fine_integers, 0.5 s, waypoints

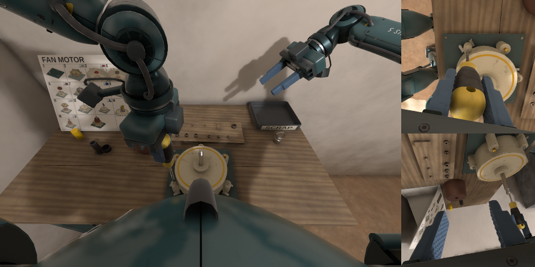R 507 -205 255, -20 72 -66, -97 -26 1, 52. L 291 80 231, 0 5 -100, 97 -23 -1, 31. Base. Head 0 49. Camera 108 0 490, 66 0 -75, 0 -100 0
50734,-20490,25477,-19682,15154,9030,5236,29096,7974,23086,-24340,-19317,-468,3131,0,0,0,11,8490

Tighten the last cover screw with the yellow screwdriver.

50737,-20491,25478,-19681,15155,9027,5236,29449,8280,21745,-27976,-13704,-558,31,-10,-5,0,16,8487
